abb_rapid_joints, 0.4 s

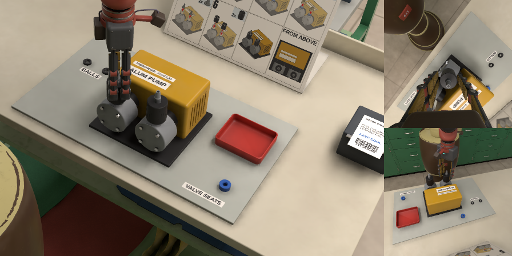R joints 7 6 34 108 0 33 -141, 482 -53 958, -1 0 -100, 71 70 -1, 52. Torso joints 266. Camera -322 -680 1880, 61 33 -72, 55 -83 9
MoveAbsJ [6.8,5.7,34.3,107.8,0.0,32.5,-141.4], vmax, fine, tool0;
g_MoveTo 51.9;
Set_torso [266.4];

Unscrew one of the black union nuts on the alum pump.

MoveAbsJ [6.7,5.5,34.5,107.8,0.0,32.5,-89.6], vmax, fine, tool0;
